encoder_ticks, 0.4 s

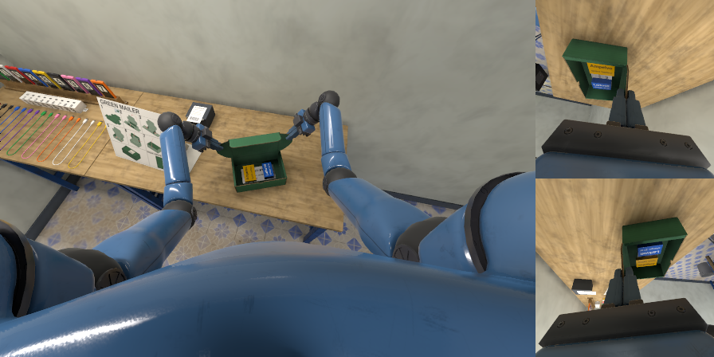R joints 6 34 66 34 -101 -96, 630 -147 187, 0 56 -83, -99 -10 -7, 6. L joints 8 24 81 35 -101 -86, 600 164 187, 11 -55 -83, 99 10 7, 6. Torso joints 774. Base. Camera 93 -5 879, 44 -4 -90, -8 -100 0
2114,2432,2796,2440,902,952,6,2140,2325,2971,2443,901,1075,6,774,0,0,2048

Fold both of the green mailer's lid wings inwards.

2116,2310,2990,2439,964,1177,0,2130,2220,3122,2418,984,1287,0,774,0,0,2048
